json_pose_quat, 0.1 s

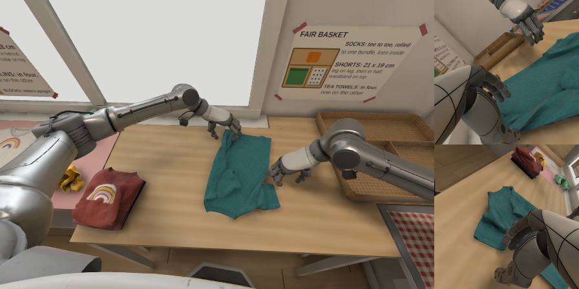R 465 -183 910, 2 -13 -99, -10 99 -13, 42, tips 14 22 134, 25 80 135, 6 80 135, -11 81 131. L 627 54 910, 1 -21 -98, -4 98 -21, 57, tips 13 -14 134, 25 -88 135, 7 -87 135, -11 -88 132. Base. Head 9 52. Camera 131 11 1493, 61 9 -79, 15 -99 0
{"right": {"position": [0.465, -0.183, 0.910], "rotation": [0.005, -0.050, 0.997, -0.065], "gripper": 0.042, "thumb": [0.014, 0.022, 0.134], "index": [0.025, 0.080, 0.135], "middle": [0.006, 0.080, 0.135], "ring": [-0.011, 0.081, 0.131]}, "left": {"position": [0.627, 0.054, 0.910], "rotation": [0.002, -0.018, 0.994, -0.105], "gripper": 0.057, "thumb": [0.013, -0.014, 0.134], "index": [0.025, -0.088, 0.135], "middle": [0.007, -0.087, 0.135], "ring": [-0.011, -0.088, 0.132]}, "base": [0.000, 0.000, 0.000], "head": [0.150, 0.900]}

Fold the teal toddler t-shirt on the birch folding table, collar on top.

{"right": {"position": [0.442, -0.175, 0.889], "rotation": [0.005, -0.063, 0.996, -0.070], "thumb": [0.014, 0.021, 0.134], "ring": [-0.011, 0.081, 0.132]}, "left": {"position": [0.640, 0.054, 0.883], "rotation": [0.000, -0.003, 0.992, -0.123], "gripper": 0.058}}
